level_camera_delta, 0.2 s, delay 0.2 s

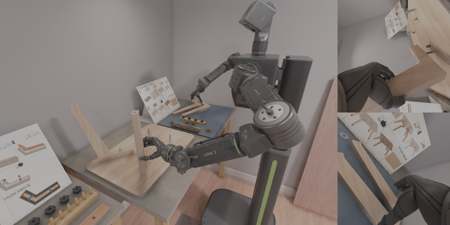R 223 489 1396, 25 94 24, -69 0 72, 81, tips 13 -10 103, 18 89 104, 3 90 105, -11 90 102, -24 88 86. L -110 428 602, -93 37 5, 8 32 -94, 43, tips 13 -12 104, 17 -67 105, 4 -67 105, -10 -67 102, -23 -74 92. Base. Camera 605, 0 39 92, 100 1 0

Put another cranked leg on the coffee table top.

R500500500i500500500m500500500r500500500 L501526503500501500485t499470491i500517497m500510498r500504499l500500500 B500500500
